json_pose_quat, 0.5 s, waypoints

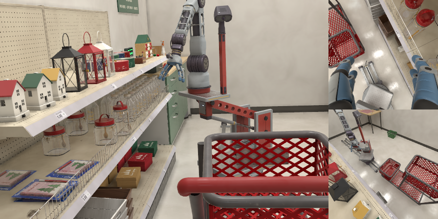R 607 182 318, 36 14 -92, 43 -90 3, 126, tips 18 -74 147, 18 74 147, -18 74 147, -18 -74 147. Base. Camera 1684 2056 631, -46 -86 -23, -87 49 -7
{"arm": {"position": [0.607, 0.182, 0.318], "rotation": [0.029, -0.955, -0.220, -0.195], "gripper": 0.126, "thumb": [0.018, -0.074, 0.147], "index": [0.018, 0.074, 0.147], "middle": [-0.018, 0.074, 0.147], "ring": [-0.018, -0.074, 0.147]}, "base": [0.000, 0.000, 0.000]}

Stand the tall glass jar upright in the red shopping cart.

{"arm": {"position": [0.722, 0.193, 0.242], "rotation": [0.137, -0.934, 0.040, -0.328]}}
